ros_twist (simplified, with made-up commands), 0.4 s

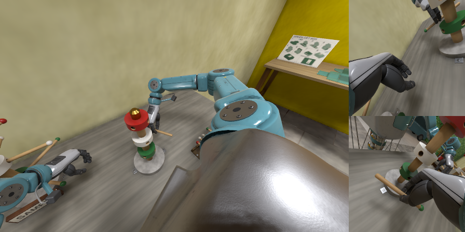R 392 -359 121, -10 0 -99, -6 100 1, 8, tips 15 35 124, 21 57 126, 4 58 125. L 526 -64 124, 6 -17 -98, -47 87 -18, 20, tips 15 -29 124, 21 -64 125, 4 -64 125. Base. Head -60 44. Camera 114 -72 594, 36 -62 -69, -87 -50 0

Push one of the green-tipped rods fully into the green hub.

right_twist: {linear: {x: 0.195, y: 0.120, z: 0.018}, angular: {x: 0.11, y: 0.07, z: 0.48}}
right_gripper: {position: 0.000}
right_thumb: {thumb_x: 0.000, thumb_y: 0.000, thumb_z: 0.000}
right_index: {index_x: 0.000, index_y: 0.000, index_z: 0.000}
right_middle: {middle_x: 0.000, middle_y: 0.000, middle_z: 0.000}
left_twist: {linear: {x: 0.081, y: -0.053, z: -0.018}, angular: {x: -0.15, y: 0.01, z: -0.08}}
left_gripper: {position: 0.020}
left_thumb: {thumb_x: 0.000, thumb_y: 0.000, thumb_z: 0.000}
left_index: {index_x: 0.000, index_y: 0.000, index_z: 0.000}
left_middle: {middle_x: 0.000, middle_y: 0.000, middle_z: 0.000}
cmd_vel: {linear: {x: 0.000, y: 0.000}, angular: {z: 0.000}}
head: {pan: 0.00, tilt: 0.00}
